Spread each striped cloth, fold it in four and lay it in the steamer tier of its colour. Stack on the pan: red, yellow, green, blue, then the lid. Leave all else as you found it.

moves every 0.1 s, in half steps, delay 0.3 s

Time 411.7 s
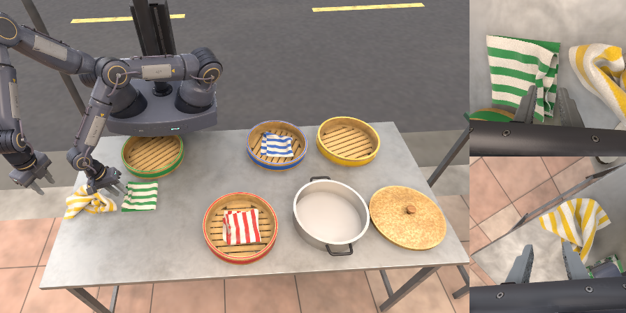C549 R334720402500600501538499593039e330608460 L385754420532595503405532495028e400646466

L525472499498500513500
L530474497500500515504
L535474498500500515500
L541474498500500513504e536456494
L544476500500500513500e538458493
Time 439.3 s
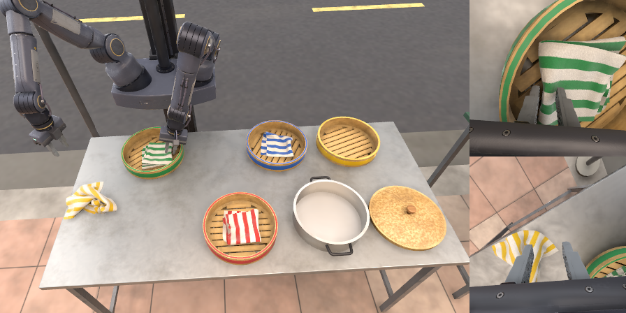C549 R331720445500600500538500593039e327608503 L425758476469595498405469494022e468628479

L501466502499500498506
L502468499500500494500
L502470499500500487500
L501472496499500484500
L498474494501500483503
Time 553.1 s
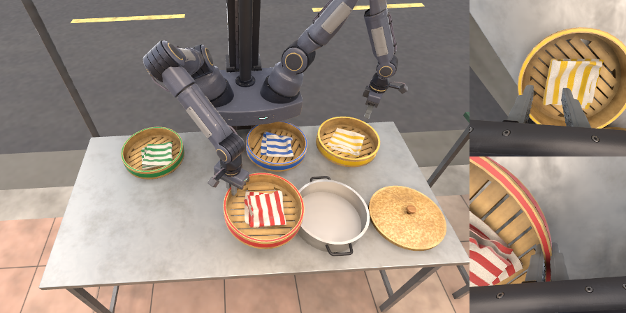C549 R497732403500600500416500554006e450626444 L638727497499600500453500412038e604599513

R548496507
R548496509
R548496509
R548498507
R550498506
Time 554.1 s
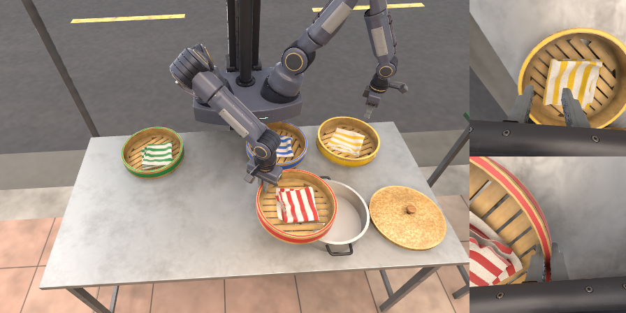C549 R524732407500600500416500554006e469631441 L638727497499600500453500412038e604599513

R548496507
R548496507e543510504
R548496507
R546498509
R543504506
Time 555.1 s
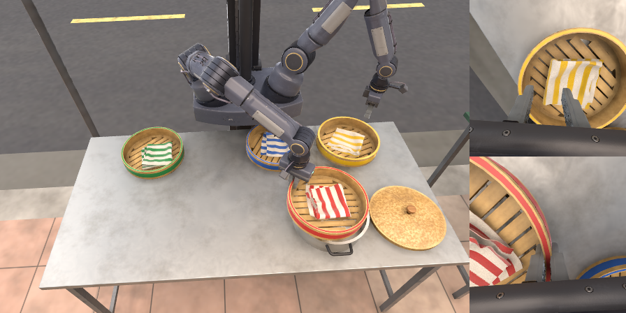C549 R551734410500600500416500554006e490640443 L638727497499600500453500412038e604599513

hold
hold
R501496502
hold
hold
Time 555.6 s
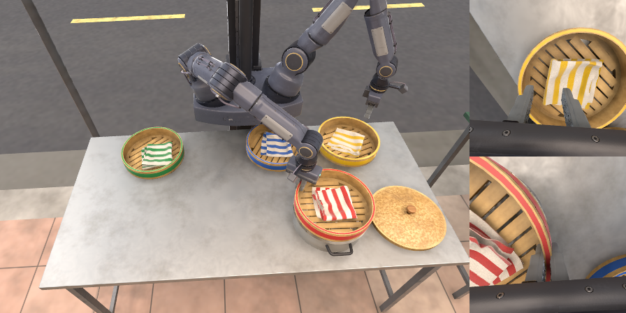C549 R555738411500600500416500554006e493643443 L638727497499600500453500412038e604599513

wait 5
R498498501
R498500499
R498502499498502499500
hold
R498500501
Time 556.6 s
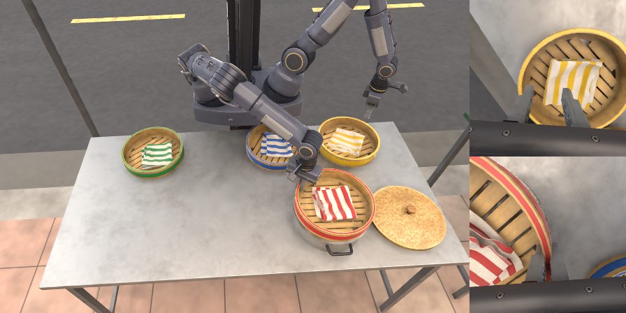C549 R555738411500600500416500554006e493643443 L638727497499600500453500412038e604599513

R498500501
R498502501
R499502502
R499502502
R498500501
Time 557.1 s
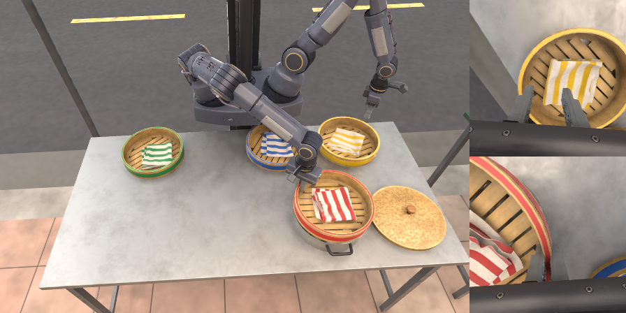C549 R555739410500600500416500554006e493644443 L638727497499600500453500412038e604599513

R500502500
R500502500
R499502502
R498502501
R498502501
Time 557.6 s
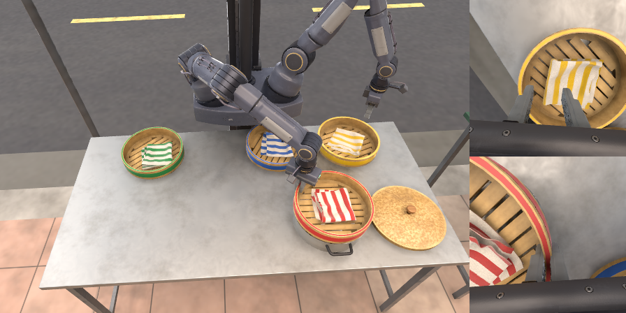C549 R555740411500600500416500554006e494644443 L638727497499600500453500412038e604599513

R500502500
R501502502
R499502502
R498502501
R498502501
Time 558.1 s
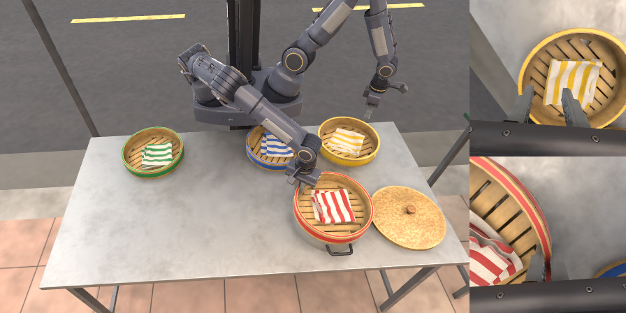C549 R555742410500600500416500554006e494645442 L638727497499600500453500412038e604599513

R498502501
R499504502
R499496502
hold
hold
hold
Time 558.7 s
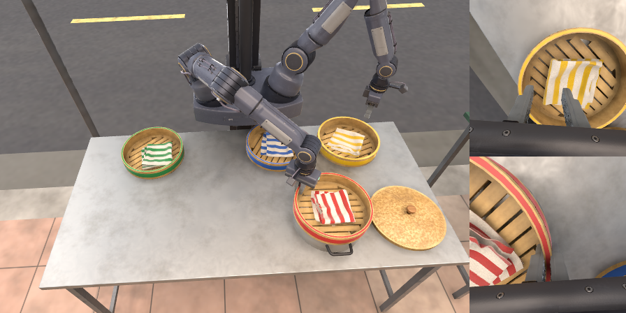C549 R555743410500600500416500554006e494646442 L638727497499600500453500412038e604599513

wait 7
R498498501
R498500501500498500510
R498500501501498502504
R499500502500500500513
R499500502500500500500
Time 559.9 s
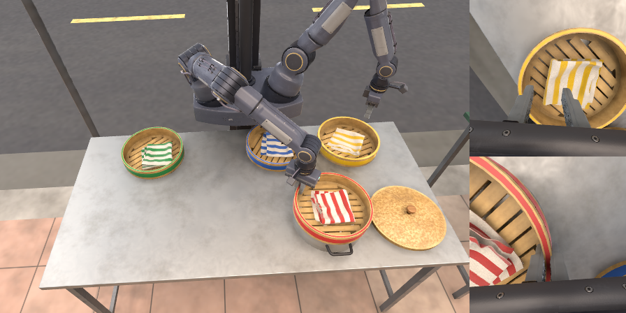C549 R555743410500600500416500554006e494646442 L638727497499600500453500412038e604599513

hold
hold
R499498502500500500509
hold
hold
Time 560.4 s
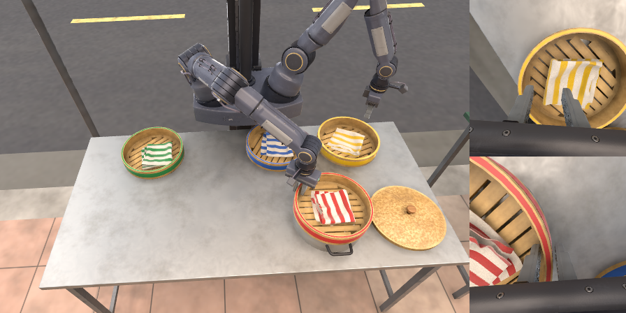C549 R555743410500600500416500554019e494646442 L638727497499600500453500412038e604599513

hold
R496480501 L496500509
R496462501 L496504514500500500495
R499454502 L496504516500498500500
R499456502 L497506518500498500492
R499456502 L495506518
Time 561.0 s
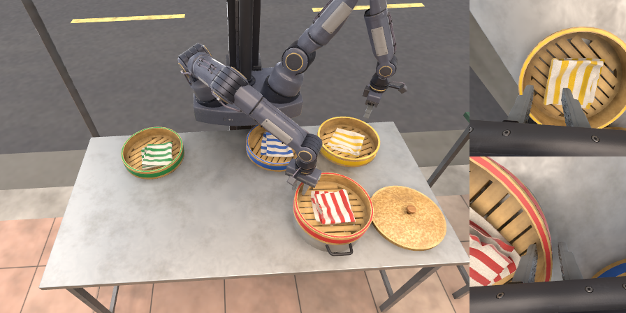C549 R555739410500600500416500554028e493644443 L637728499499600500453500412038e604599513

R497458503 L494504516499498498500
R498472501 L497502511
hold
R499498502
hold
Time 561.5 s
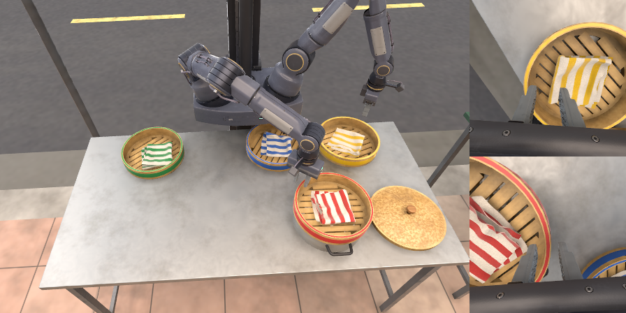C549 R555729411500600500416500554028e491638444 L637729502500600500454500411030e605600514

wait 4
L496498501
hold
hold
hold
R464496511 L498500507
R428494519 L497502511
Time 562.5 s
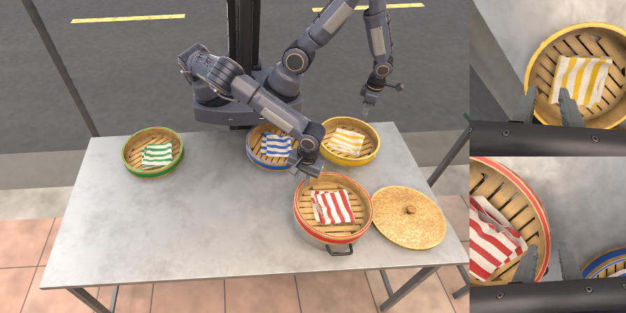C549 R555729411500600500416500554028e491638444 L637729502500600500454500411030e605600514

R414492521 L495502512
R417494522 L497502511
R417494522 L499504511
R421494523500500500500 L499504511500502500500
R419496523 L497502511
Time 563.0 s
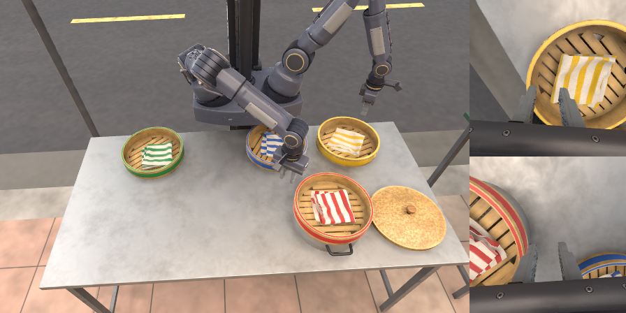C549 R538728415500600500416500554028e477629444 L636730504500600500454500411030e605600514

R420496525 L497502511500500500500
R420496525 L497502511
R420496525 L498504509
R420496527 L498504509
R421498529 L498502509
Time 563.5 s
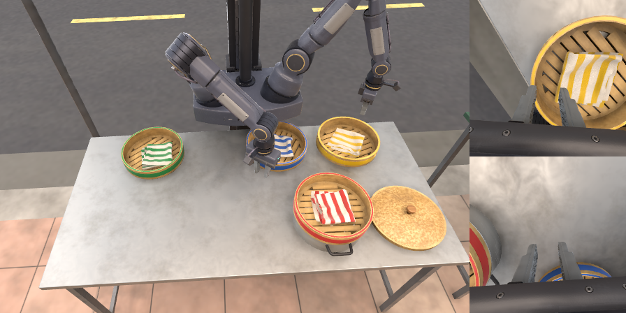C549 R517727421500600500416500554028e461620448 L636731507500600500454500411030e606601515

R419498530 L496502509
R421498529 L496504509
R423498529 L498504509
R422498531 L498504509
R422500533 L498504507
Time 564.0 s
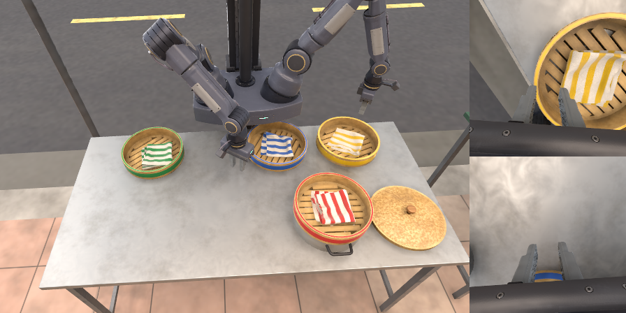C549 R495726429500600500416500554028e446613456 L636733509500600500454500411030e608601515

R424500532 L498504507
R422500533 L498502507
R422502533 L498502507
R425502534 L498504507
R427502534 L500504506
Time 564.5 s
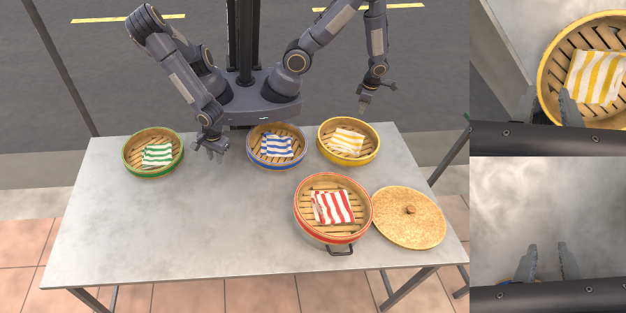C549 R474726437500600500416500554028e433607466 L636734511500600500453500411030e609602515

R423504537 L500504506
R423504537 L497504505
R426504538 L497504505
R426506538 L498504507
R426506538 L500504506
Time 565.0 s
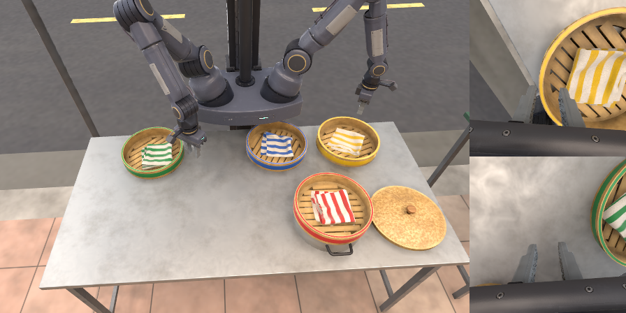C549 R453727446500600500416500554028e424604479 L636736512500600500454500411030e610603515

R424506541 L500504506
R424506541 L500504506
R424508541 L497504505
R427508542 L497504505
R427508542 L499504504
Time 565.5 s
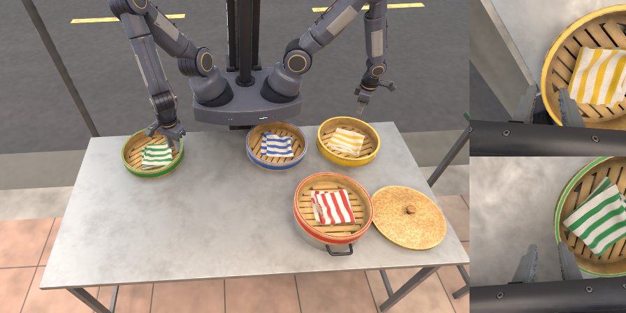C549 R435729456500600500416500554028e419602488 L636737513500600500453500411030e611604516

R427508542 L499504504
R425510545 L499504504
R425510545 L499504504
R427510544 L499504504
R430510545 L499504504
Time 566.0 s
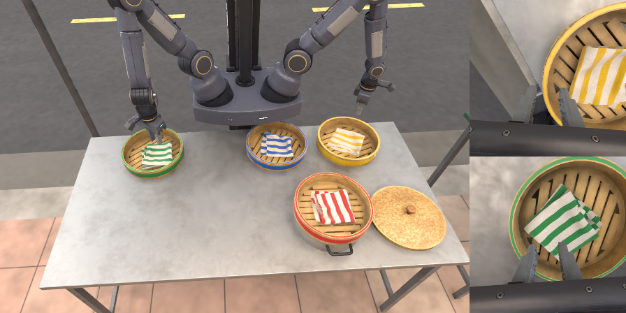C549 R412732468500600500416500554028e414601499 L635738514500600500454500411030e612605516

R430510545 L499506502
R430512545 L499506502
R430514547 L501504502
R429514550e470520540 L501504502
R434512546e468522549 L499504502
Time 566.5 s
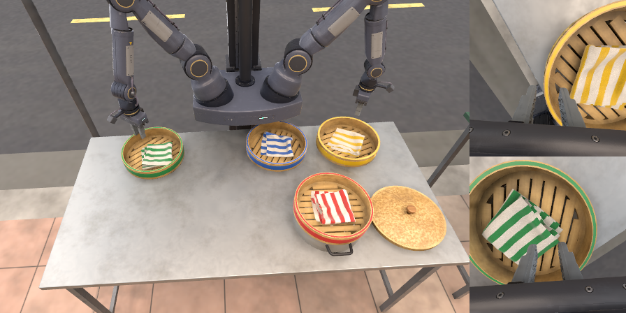C549 R393735481500600500416500554028e408604506 L635740515500600500454500411030e614606516

R458506529
R486502510
hold
hold
hold
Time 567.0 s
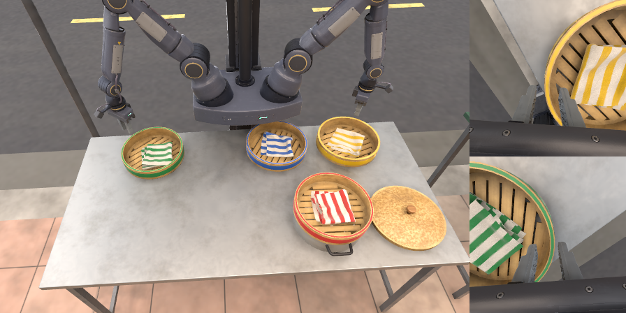C549 R379738490500600500416500554028e402608514 L635741515500600500454500411030e615607517

hold
L502500499
R502500499
hold
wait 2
L501512502
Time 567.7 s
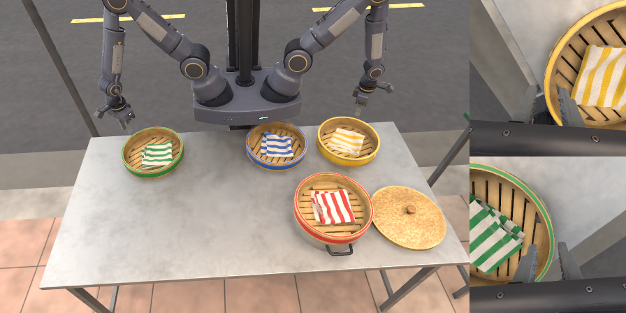C549 R380738490500600500416500554028e402608514 L635741515500600500454500411030e615607516

L501526504500500500497
L503532503
L502530501
R500498500 L498530501
L498530501
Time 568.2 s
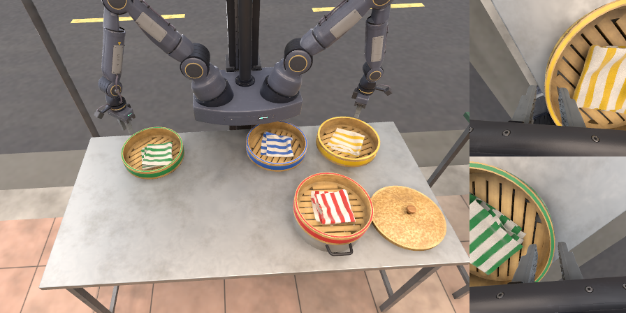C549 R380738490500600500416500554028e402608514 L636746515500600500453500411030e619611516

L501532502
L501534502
L500536500
L500534500
L500520500
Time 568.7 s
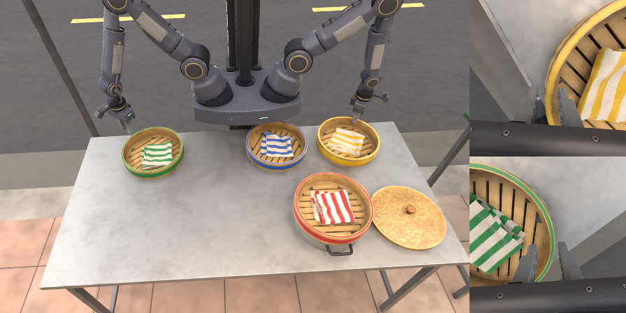C549 R380738490500600500416500554028e402608514 L636754516500600500454500411027e626618516

L500506500
hold
hold
L500498500500500500473
hold
hold
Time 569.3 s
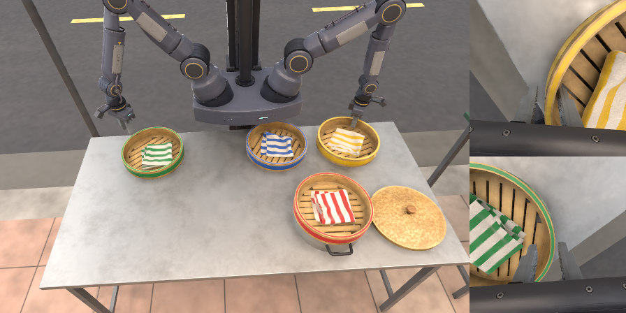C549 R380738490500600500416500554028e402608514 L636759515500600500454500411027e629623516

hold
hold
L501500502
hold
hold
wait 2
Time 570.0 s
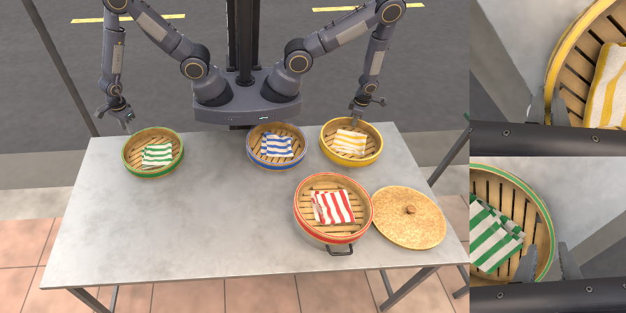C549 R380738490500600500416500554028e402608514 L636759516500600500454500411006e629623516

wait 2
L500478500
L498456499
L496446493
L495444491
L495444483
L492448479
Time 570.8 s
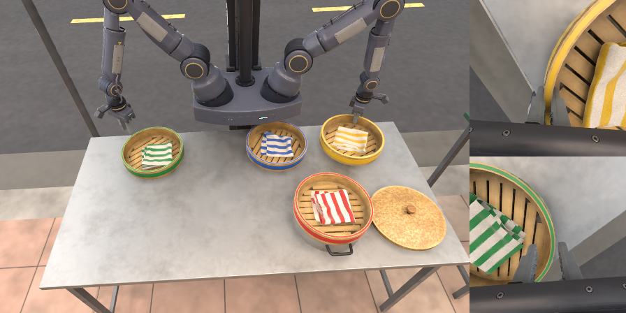C549 R380738490500600500416500554028e402608514 L635752515500600501453501412006e624616515

L491452476
L490454474
L490458474
L490460474
L488460472
